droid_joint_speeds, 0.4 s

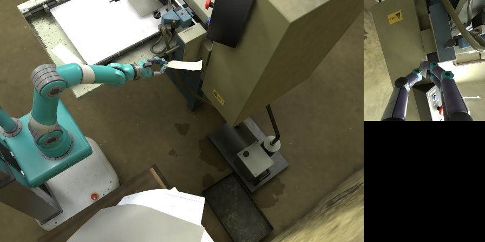R joints 2 12 119 15 -23 -81, 583 -32 954, 93 -9 -37, 17 97 18, 0, tips 0 -3 123, 10 3 124, -10 4 124. Torso joints 388. Camera 107 -651 2163, 30 28 -91, 81 -58 8

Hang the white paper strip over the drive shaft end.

[-0.03, 0.14, 0.12, 0.19, -0.64, -0.46, 1.00, 0.000, 0.000, 0.000, 0.000, 0.000, 0.000, 0.000, 0.000, 0.000, 0.000]
